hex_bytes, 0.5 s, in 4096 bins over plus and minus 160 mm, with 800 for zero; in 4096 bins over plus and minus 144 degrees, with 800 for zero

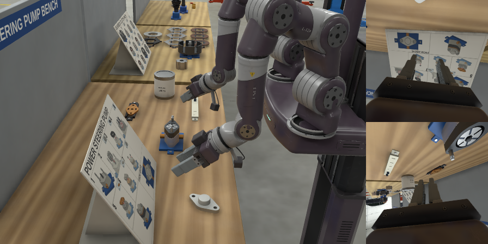R 26 581 1312, -54 65 54, -71 0 -71, 14. L 6 580 859, -74 65 15, -20 0 -98, 52. Base. Camera 729, 1 46 89, 100 -2 0

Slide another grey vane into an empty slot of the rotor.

7E57C283E7FE803802DA17E57A98047FD80180373184E516807
